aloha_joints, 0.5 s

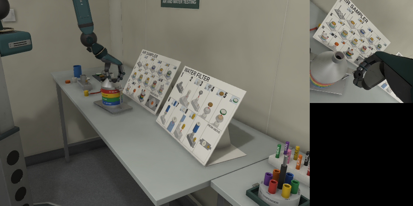R joints 50 48 124 -29 -1, 380 -353 1030, 0 0 -100, 65 -76 0, 22, tips 15 27 124, 23 64 125, 6 64 125. Torso joints 902. Base. Camera -800 -1024 1412, 87 33 -36, 36 -93 0
[0.866, 0.838, 2.166, -0.508, -0.009, 0.23, 0.015, 0.027, 0.124, 0.023, 0.064, 0.125, 0.006, 0.064, 0.125, 0.902, 0.000, 0.000, 0.000]

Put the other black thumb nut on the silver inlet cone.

[0.867, 0.850, 2.152, -0.504, -0.009, 0.08, 0.016, 0.041, 0.120, 0.022, 0.056, 0.123, 0.006, 0.057, 0.123, 0.902, 0.000, 0.000, 0.001]
